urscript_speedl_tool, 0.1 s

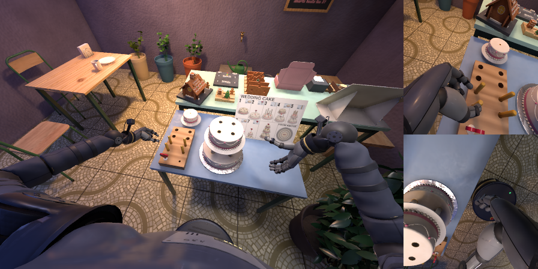R 273 480 288, -80 48 36, 40 88 -27, 96, tips 15 -28 114, 21 121 114, 4 122 116, -13 122 112, -29 118 91. L -254 609 458, 74 67 5, 27 -22 -94, 20, tips 15 -22 124, 15 -72 125, 6 -44 75, -10 -40 67, -21 -39 59. Base. Head 13 52. Camera 785, 0 78 62, 100 0 0

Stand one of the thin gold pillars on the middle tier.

speedl(in_tool([0.000, 0.000, 0.000, 0.00, 0.00, 0.00]), a=5) # right
rq_move(0) # right
set_thumb([0.000, 0.000, 0.000]) # right
set_index([0.000, 0.000, 0.000]) # right
set_middle([0.000, 0.000, 0.000]) # right
set_ring([0.000, 0.000, 0.000]) # right
set_little([0.000, 0.000, 0.000]) # right
speedl(in_tool([-0.032, 0.015, 0.014, 0.18, 0.13, 0.47]), a=5) # left
rq_move(200) # left
set_thumb([0.000, 0.000, 0.000]) # left
set_index([0.000, 0.000, 0.000]) # left
set_middle([0.000, 0.000, 0.000]) # left
set_ring([0.000, 0.000, 0.000]) # left
set_little([0.000, 0.000, 0.000]) # left
set_base([0.000, 0.000, 0.00])
set_head([0.00, 0.00])
